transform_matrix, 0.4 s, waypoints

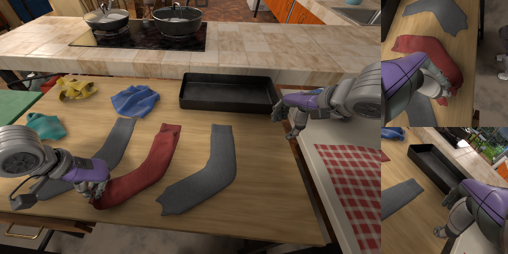R 479 -259 952, 0 0 -100, 98 19 0, 50, tips 15 15 124, 21 79 125, 4 80 125, -13 80 122. L 330 260 846, -18 28 -94, -51 80 33, 0, tips 15 -38 126, 22 -52 126, 3 -52 126, -12 -47 121. Base. Head 0 49. Camera 167 0 1305, 66 0 -75, 0 -100 0
right matrix: -0.188 0.982 0.000 0.479 0.982 0.188 -0.001 -0.259 -0.001 0.000 -1.000 0.952; gripper: 0.050; thumb: 0.015 0.015 0.124; index: 0.021 0.079 0.125; middle: 0.004 0.080 0.125; ring: -0.013 0.080 0.122
left matrix: -0.843 -0.506 -0.180 0.330 -0.537 0.796 0.278 0.260 0.003 0.331 -0.944 0.846; gripper: 0.000; thumb: 0.015 -0.038 0.126; index: 0.022 -0.052 0.126; middle: 0.003 -0.052 0.126; ring: -0.012 -0.047 0.121
base: 0.000 0.000 0.000
head: 0.001 0.850

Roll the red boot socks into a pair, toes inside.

right matrix: -0.186 0.983 0.001 0.479 0.983 0.186 -0.001 -0.259 -0.001 0.000 -1.000 0.952; thumb: 0.015 0.014 0.124; ring: -0.013 0.081 0.122
left matrix: -0.842 -0.459 -0.283 0.333 -0.539 0.722 0.433 0.254 0.006 0.518 -0.855 0.847; thumb: 0.016 -0.058 0.119; index: 0.020 -0.039 0.122; middle: 0.004 -0.048 0.124
head: 0.002 0.849
